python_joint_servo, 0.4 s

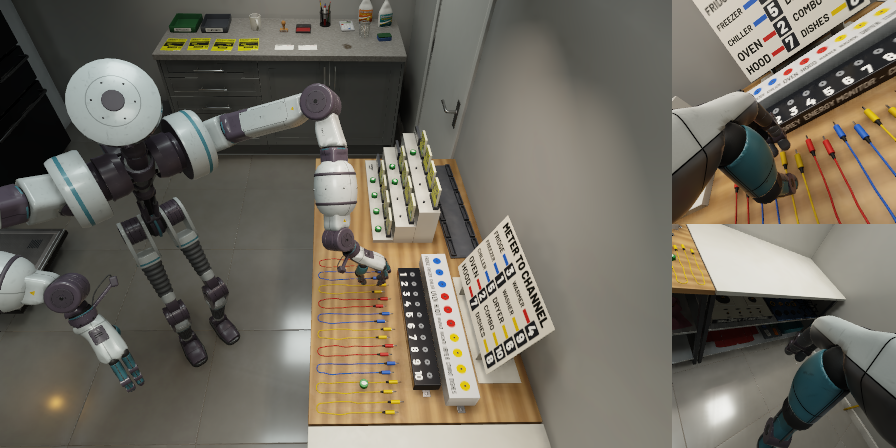R joints -4 115 22 135 64 -52 72, 579 -307 1098, 0 0 -100, 100 0 0, 119, tips 21 -14 152, 30 130 154, 6 130 155. L joints -32 135 18 105 58 -55 125, 723 488 929, 3 4 -100, -57 -82 -5, 37, tips 21 -29 153, 30 -87 155, 6 -87 155. Torso joints 485. Base. Camera 1318 -200 2194, -52 44 -73, 64 77 1
right.servo_j([-0.074, 2.009, 0.376, 2.350, 1.111, -0.905, 1.262])
right.gripper.move(0.119)
right.move_thumb(0.021, -0.014, 0.152)
right.move_index(0.030, 0.130, 0.154)
right.move_middle(0.006, 0.130, 0.155)
left.servo_j([-0.566, 2.352, 0.308, 1.825, 1.020, -0.967, 2.186])
left.gripper.move(0.037)
left.move_thumb(0.021, -0.029, 0.153)
left.move_index(0.030, -0.087, 0.155)
left.move_middle(0.006, -0.087, 0.155)
torso.move(0.485)
base.move(0.000, 0.000, 0.000)

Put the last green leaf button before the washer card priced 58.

right.servo_j([-0.070, 2.006, 0.374, 2.350, 1.113, -0.903, 1.258])
left.servo_j([-0.757, 2.405, 0.597, 1.666, 1.215, -1.260, 2.278])
